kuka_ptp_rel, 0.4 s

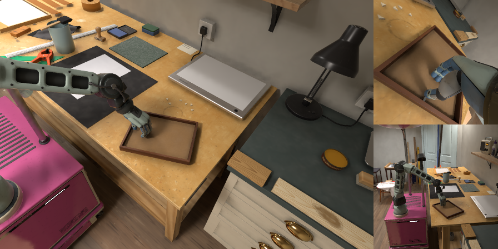R joints -30 13 35 106 -42 42 64, 599 434 925, -5 -2 -100, 90 43 -6, 30, tips 13 17 106, 18 61 107, 3 58 107, -10 56 102, -24 58 92. Camera 1025 67 1586, -35 57 -75, 79 61 9

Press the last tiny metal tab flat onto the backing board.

PTP_REL {A1 0.00, A2 0.52, A3 -0.42, A4 -4.41, A5 -0.42, A6 1.64, A7 -2.21}
GRIP(32.8)
SET_thumb({thumb_x 0.8, thumb_y 3.0, thumb_z -1.0})
SET_index({index_x 0.0, index_y -1.4, index_z -0.7})
SET_middle({middle_x 0.0, middle_y 1.3, middle_z -1.3})
SET_ring({ring_x 0.0, ring_y 5.3, ring_z 0.7})
SET_little({little_x -0.1, little_y 5.4, little_z 0.0})
